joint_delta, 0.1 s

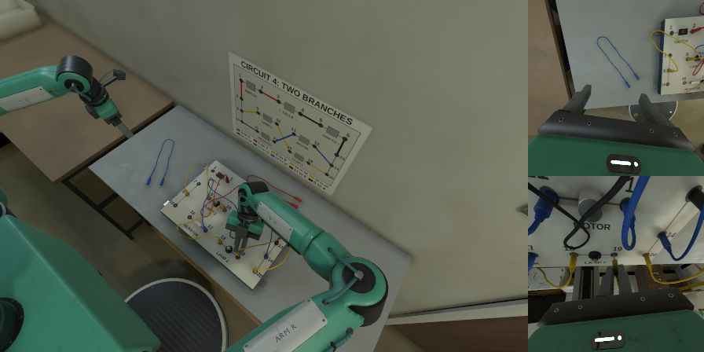R joints 93 25 -113 101 -62 89 53, 430 -109 77, -56 -19 -81, 31 -95 1, 9. L joints 77 83 -62 122 -88 94 -156, 467 424 255, 17 -5 -98, -25 -97 0, 90. Torso joints 598. Base. Camera 262 -276 898, 45 28 -84, 61 -79 6

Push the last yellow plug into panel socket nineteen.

R497502498506495495503491 B500500500
